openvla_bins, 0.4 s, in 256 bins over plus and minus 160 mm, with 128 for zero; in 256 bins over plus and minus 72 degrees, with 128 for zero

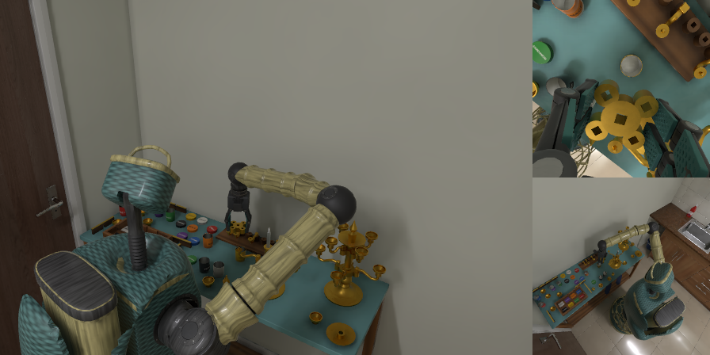R -112 190 1748, -5 88 46, 100 7 -2, 62. Camera 1174, 4 -89 -46

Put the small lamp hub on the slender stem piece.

185 98 70 127 147 137 118
